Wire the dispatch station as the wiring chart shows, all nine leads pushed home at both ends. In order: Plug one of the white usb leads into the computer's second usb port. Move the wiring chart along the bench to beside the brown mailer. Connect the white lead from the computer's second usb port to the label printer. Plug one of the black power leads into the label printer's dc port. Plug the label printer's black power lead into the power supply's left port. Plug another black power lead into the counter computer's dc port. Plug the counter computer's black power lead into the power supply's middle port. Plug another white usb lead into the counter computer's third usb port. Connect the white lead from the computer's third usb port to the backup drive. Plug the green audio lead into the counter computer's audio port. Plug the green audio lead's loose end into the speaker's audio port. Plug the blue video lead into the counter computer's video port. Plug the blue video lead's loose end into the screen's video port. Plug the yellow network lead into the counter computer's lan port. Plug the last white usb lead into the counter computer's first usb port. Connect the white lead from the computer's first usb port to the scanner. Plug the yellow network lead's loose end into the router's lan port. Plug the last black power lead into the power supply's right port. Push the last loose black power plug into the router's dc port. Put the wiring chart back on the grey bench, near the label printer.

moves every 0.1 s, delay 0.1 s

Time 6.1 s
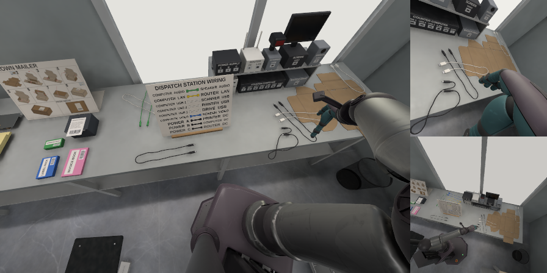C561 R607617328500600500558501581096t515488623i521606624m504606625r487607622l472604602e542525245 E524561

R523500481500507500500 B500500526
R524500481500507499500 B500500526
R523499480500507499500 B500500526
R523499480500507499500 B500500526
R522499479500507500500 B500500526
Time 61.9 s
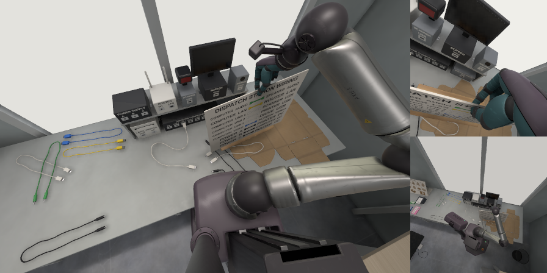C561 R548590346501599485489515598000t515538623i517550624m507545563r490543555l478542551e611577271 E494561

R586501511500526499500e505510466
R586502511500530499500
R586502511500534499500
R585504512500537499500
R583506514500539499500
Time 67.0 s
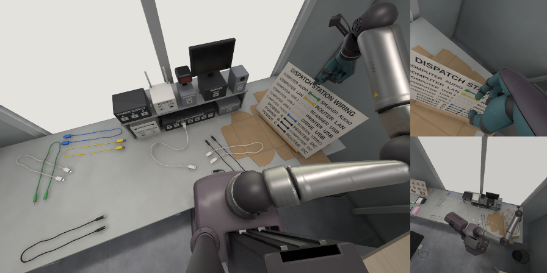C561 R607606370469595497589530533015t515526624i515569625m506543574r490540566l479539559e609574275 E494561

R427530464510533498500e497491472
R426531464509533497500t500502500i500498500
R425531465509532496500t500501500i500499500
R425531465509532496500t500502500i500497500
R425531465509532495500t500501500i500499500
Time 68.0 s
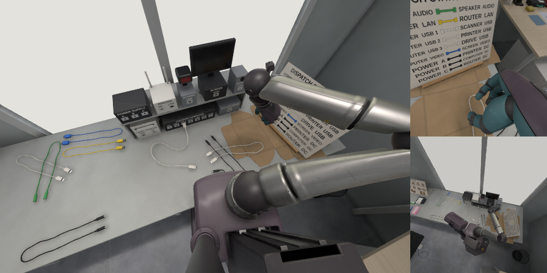C561 R552630346498593537589519458011t515528624i515565625m506543574r490540566l479539559e593553284 E494561

R430528469505530492500t500499500i500502500m500500501e417460567
R434527471504529492500r500500501l500500501e416472566
R435526472504528492500t500499500e421490568
R435526473503528492500e427507571
R432527472502528491500e427521573
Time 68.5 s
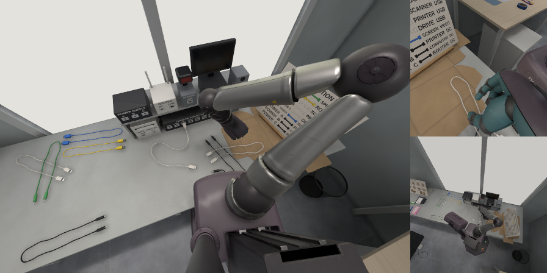C561 R528640335523589539569514429013t515527624i515566625m506543575r490540566l479539560e564544311 E494561

R429529471501529491500e424531571
R426530470501530490500e422538565
R425531470500530490500e425548560
R425531470499531489500e427552551
R425532470498531489500e430554541
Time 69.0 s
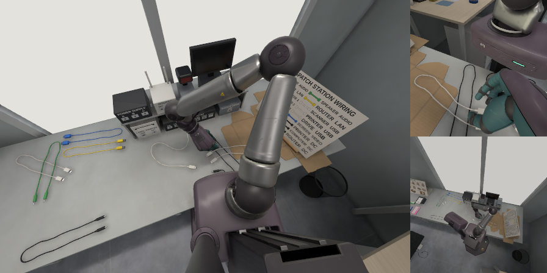C561 R502651324547584526538508408013t515527624i515566625m506543575r490540566l478539560e536558335 E494561

R426533470498530490500e432553531
R427534471497530490500
R431537473497528491500e444556519
R436541475496527492500e457567520
R451543481497521494500e470566518
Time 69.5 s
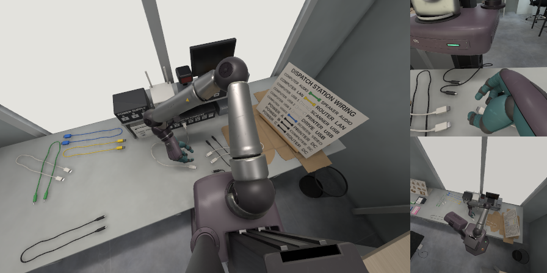C561 R474666312565576499498501400013t515527624i515566625m506543575r490540566l478539560e513579345 E494561

R469542487e480555513
R485533493499507499500e490537508
R494521496e495521504
Re499510502
hold
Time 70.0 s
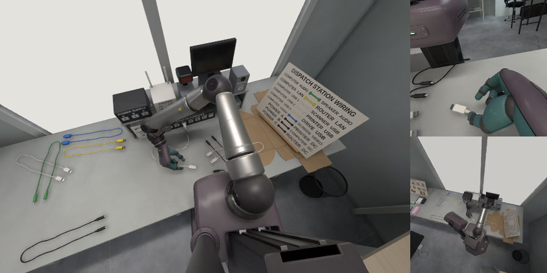C561 R468676309567574492489500401013t515527624i515566625m506543575r490540566l478539560e508593349 E494561

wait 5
R500500500
hold
hold
hold
R509503499
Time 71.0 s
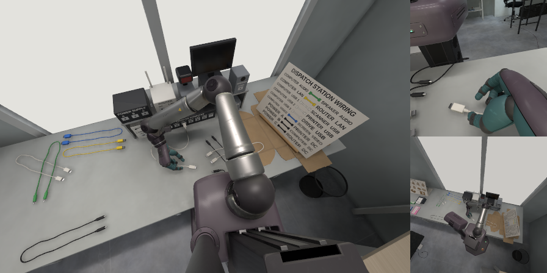C561 R467676309566574492489500401013t515527624i515566625m506543575r490540566l478539560e508594349 E494561

R518508498500501500500
R526513498500502500500
R528516497
R523517497
R516516498501501500500
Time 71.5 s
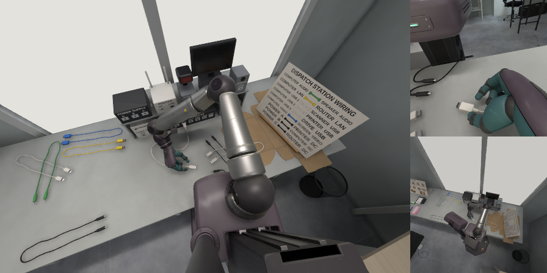C561 R475681309566574491487500401013t515527624i515566625m506543575r490540566l478539560e513594350 E494561

R509511498
R505506499
R502502499500500500500
Rt500505500i500496500
hold
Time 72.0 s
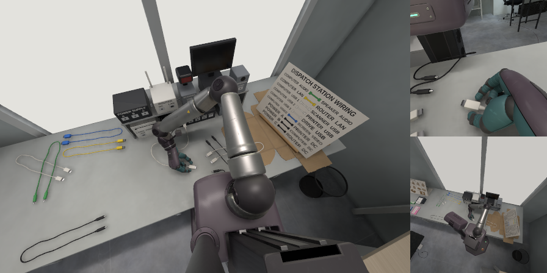C561 R477684308566574491487500401012t515527624i515566625m506543575r490540566l478539560e514595351 E494561

Rt500505500i500496500
Rt499505500i500496500
Rt499505500i500496500
Rt499501500i500499500
Rt500505498i501495498m500500499r500500499l500500499
Rt500510496i502490496m500500497r500500497l501500497
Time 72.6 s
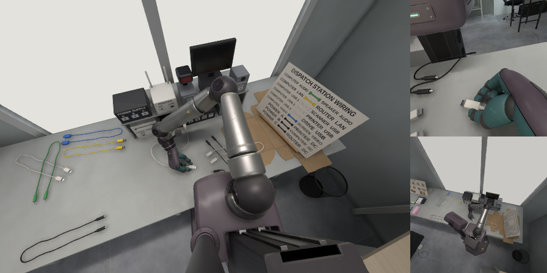C561 R477684308566574491487500401005t516532625i516562626m506544574r490540566l478539560e514595351 E494561

Rt500508497i501493497
Rt500506498i500495499m500500497r500500497
Rm500500497r500500497l500500498
Rm500500497l500500498
Rt500505499m500500497r500500497l500500498
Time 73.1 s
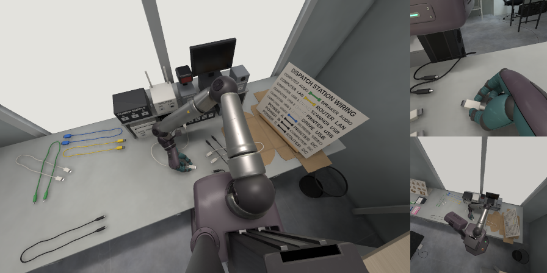C561 R477684308566574491487500401004t516533624i515561625m506544570r490540561l479539556e514595351 E494561

hold
Rm500500497r500501498l500501498
R501497499t500507498i501493498
R501483500t501510497i502490497m500500497r500501498l500501498
R499466500500498500500t501511497m500500497
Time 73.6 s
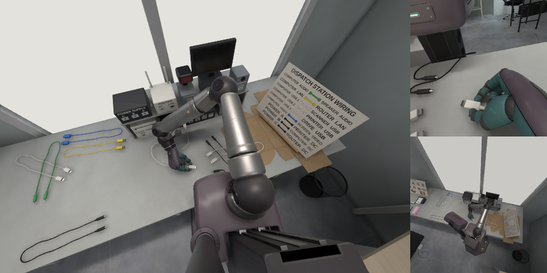C561 R477683308566574491487500401004t515533624i515561625m506544566r490541559l479540553e514595350 E494561

R491452502500490500500t501511497i502489497r499501498l500501498
R482448503500480500500i501489496m500501498
R472459505500471500500t502513496i502486495l500501499
R466473506500465500500t502516495i502484494r500501499
R462486508500461500500t502519493i503482493
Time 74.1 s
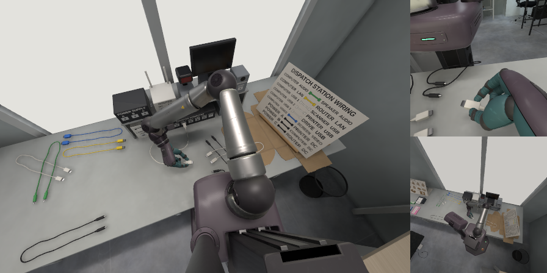C561 R470667311566575508511500401004t516534624i516560625m507545563r490542557l478542551e505587346 E494561

R461494508500459500500t502521492i503480492
R462497508501459500500t502524491i504478491
R463499508501459500500i505476490e442499465
R463499509501459500500e444487457
R463499509501459500500t503524490e446476448
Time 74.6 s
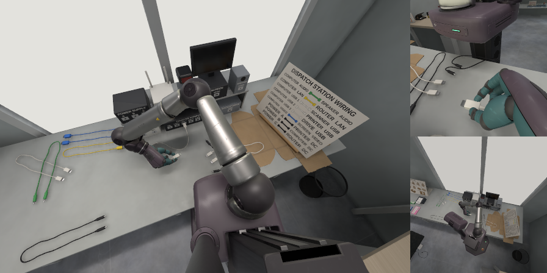C561 R455666316553575540560500420003t516534624i515560625m507545563r490543556l478542551e483587335 E494561

R463499509500459500500e451472444
R463499510500459500500e458469441
R463499511500458500500e465471443
R464498511500458500500e474477452
R464498511500458500500
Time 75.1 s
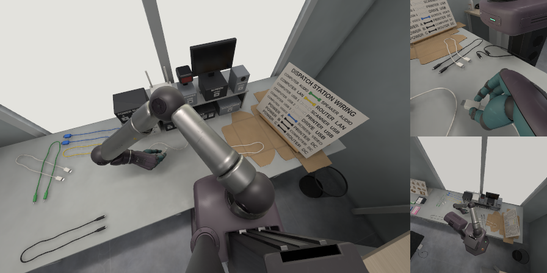C561 R440666321525575562593500463003t516535624i515560625m507545563r490543556l478542551e468577314 E494561

R465499512500459500500
R464502515500459500500
R463505519501460501500
R464516527500465501500
R467526535500472501500
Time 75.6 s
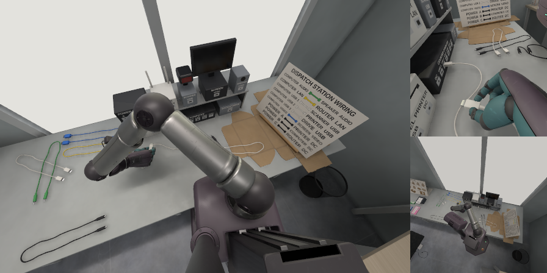C561 R426667327493575566599500510003t516535624i515560625m507545563r490543556l478542551e465574308 E494561

R474531539500482500500
R481528537
R489519527
hold
hold
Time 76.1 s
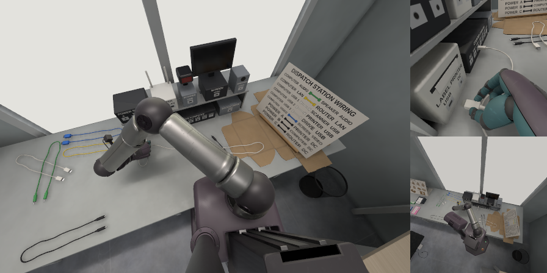C561 R416676339481575563595500530003t516535624i515560625m507545563r490543556l478542551e463581311 E494561

Rt502516494i503482493
Rt501509497i502489496r500501499
hold
Rt501511497
R499500502501499501500
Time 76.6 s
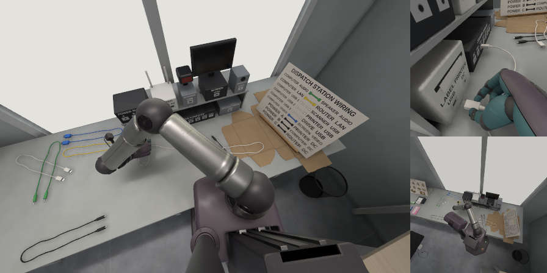C561 R416677341480575564595500530004t516533624i516560625m507545563r490543556l478542551e463581311 E494561

R497500505
R496500508
R496500508
R497499508501500500500
R498499506
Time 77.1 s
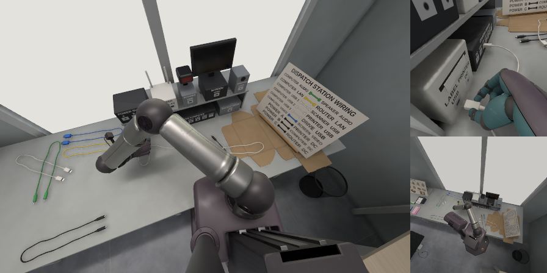C561 R414677343479574564595500531004t516533624i516560625m507545563r490543556l478542551e463582311 E494561

R499499505501502500500
R499499503500503500500
hold
R500499502500502501500t503514496i502487496
Rt503517495i502485495
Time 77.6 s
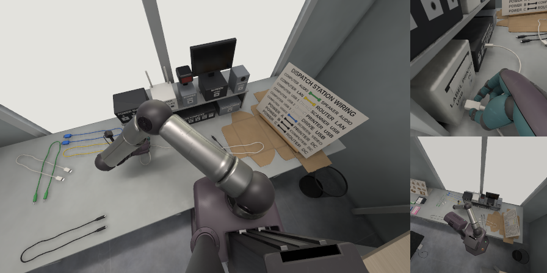C561 R414677344481574565596500528004t515534624i516560625m507545563r490543556l478542551e463583311 E494561

Rt504519493i503482493
Rt504521493i504479492
Rt504523491i504477490
Rt504524490i504476489
Rt503524490
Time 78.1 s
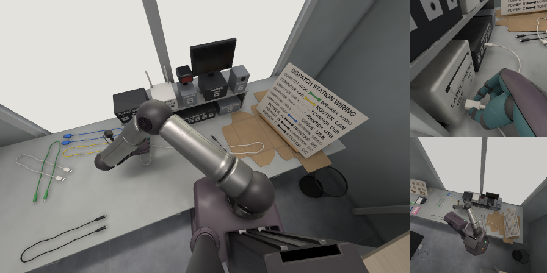C561 R414677345481574565596501528003t515535624i517561625m507545563r490543556l478542551e463583312 E494561

hold
hold
hold
hold
R499500501
R497500502t504531485i502468484
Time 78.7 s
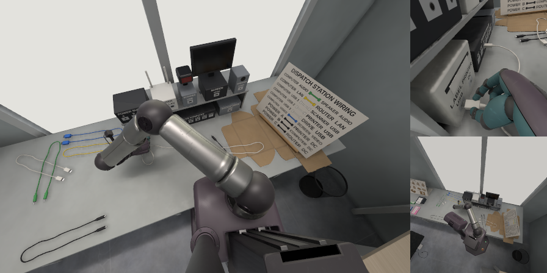C561 R414677345481574565596501528002t515536624i520561625m507545563r490543556l478542551e463583312 E494561

R495500504t505532484i503466482
Rt505533484
R496499503500500500500
R498499503
hold
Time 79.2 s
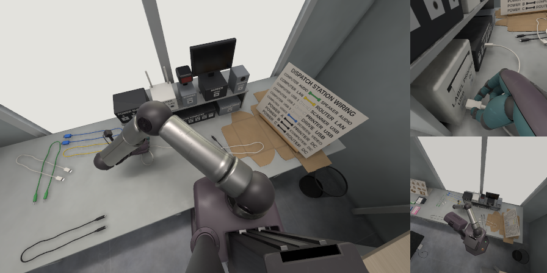C561 R413677345481574565596500527002t513536624i515561625m507545563r490543556l478542551e462584312 E494561

hold
R498500504
R498500505
R497500507
R497500508
R496499510
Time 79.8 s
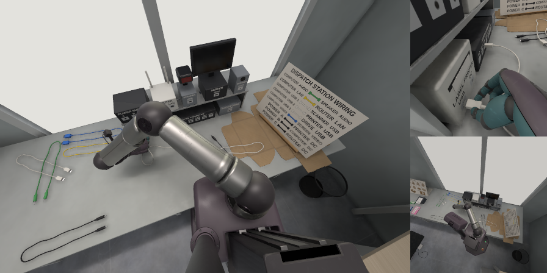C561 R413677345482574565596500527002t513537623i515562625m507545563r490543556l478542551e462585312 E494561

R496499511
hold
R497500509
hold
hold
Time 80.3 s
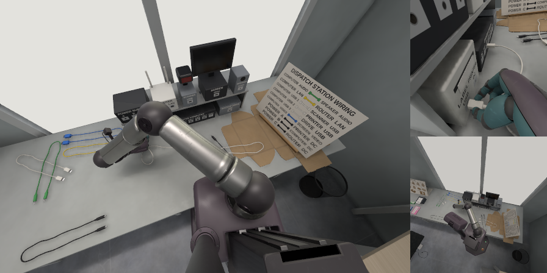C561 R412677347482574565596500527001t511538623i515562625m507545563r490543556l478542551e462585312 E494561

Rt509531485
hold
R499500503
R501500500
R503500497
R504500496
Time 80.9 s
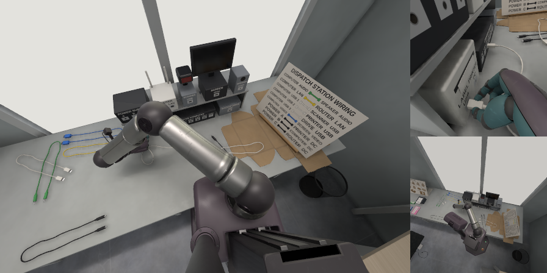C561 R412677347482574565596500527001t512537623i515562625m507545563r490543556l478542551e462585312 E494561

hold
Rt508529486i506467484
Rt507524490i505472488
Rt507528488i505470486
Rt507531485i506467483
Rt506526489i505473488
Rt502509497i501491497
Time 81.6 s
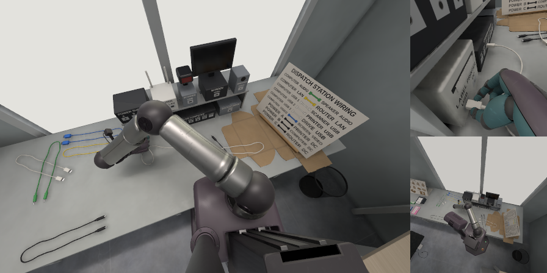C561 R413677346481574565596501528002t513536624i516561625m507545563r490543556l478542551e463584312 E494561

Rt500499500i500501500
Rt500497500i500503500
Rt500496500i500505500
Rt501492500i500506500m500499505r500498504l501498502
Ri500504500m500499504r500499503l501497503
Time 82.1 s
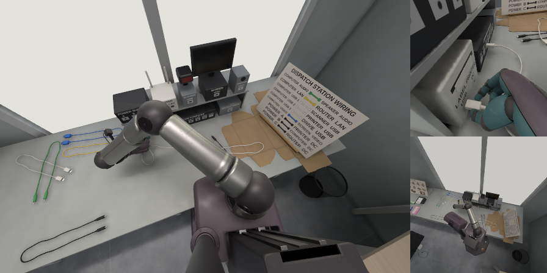C561 R413677346481574565596500528009t513532624i516565625m507545563r490543556l478542551e463584312 E494561

Rt501496500i499500500m500498508r500498507l501498506
R502497498t501500500m500500506r500499504
R505487488m500500506l500500503
R512476479500498500500r500499504l500500503
R529466475499489500500t501505500i501494499r500499503l500500502
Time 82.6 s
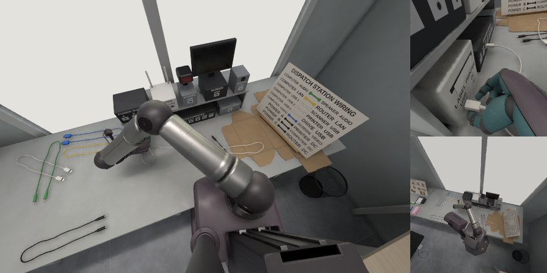C561 R414675344481574565596500528013t515527624i515567626m507543573r490541563l479539558e463582311 E494561

R547463479498479499500t500501501i500498500r500500503l500500502
R562468490496469498500t501505499i501494499r500500501
R569476500496464497500t500499500i500501500
R571484507495461496500
R571488511495460495500t500499500i500501500
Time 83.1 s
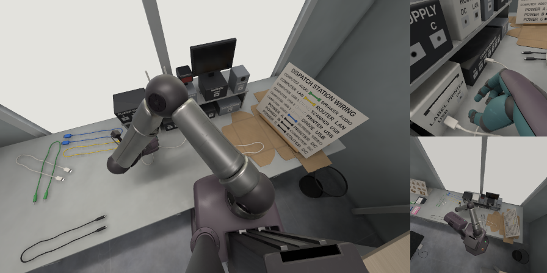C561 R431664340463576554583501556008t515530624i516563625m507543574r490540566l478539560e483557313 E494561

R571490513496460494500i500501500
R568491512496462494500
R552494507497472495500
R532497502
Ri499500500
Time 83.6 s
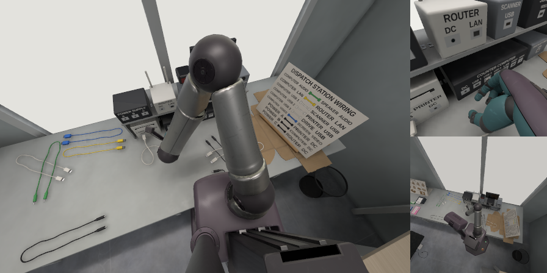C561 R453661344448581528548500588009t515530624i516564625m507543574r490540566l478539560e506541311 E494561

hold
R502499499500499500500
hold
hold
hold
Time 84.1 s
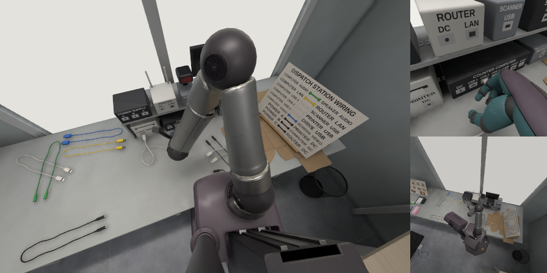C561 R456661343448582525544500590009t515530624i515564625m507543574r490540566l478539560e507541311 E494561

Rt500500501
Rt500495502i500506502
Rt499483503i499520503
Rt500469501i499529501
Rt500465498i500532497
Rt501474496i501523496
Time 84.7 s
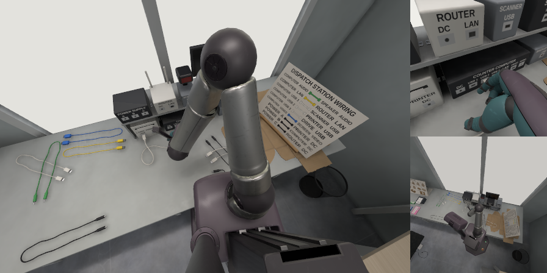C561 R455661343448582525544500590052t515501626i514593627m507543574r490540566l478539560e507541311 E494561

hold
hold
hold
R520496506500488499500t500505501i500495501
R538494512499477497500t500511501i500488501
R554492515499469496500t500514501i500488501
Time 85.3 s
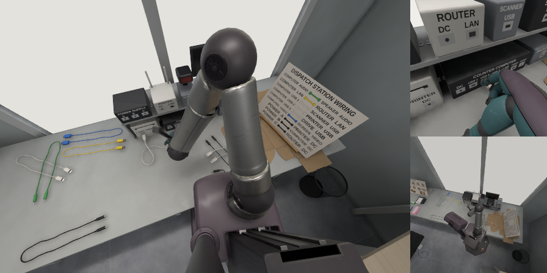C561 R457661344447582523540500592066t515491624i515600626m507543574r490540566l478539560e512539311 E494561

R558492513498467495500t500512498i500493499
R555493510499468495500t500511492i500492490
R551494508499470495500t500513483i500490485
R547494507500472495500t500510485i501490484
R544495507500474495500t500511489i501491490
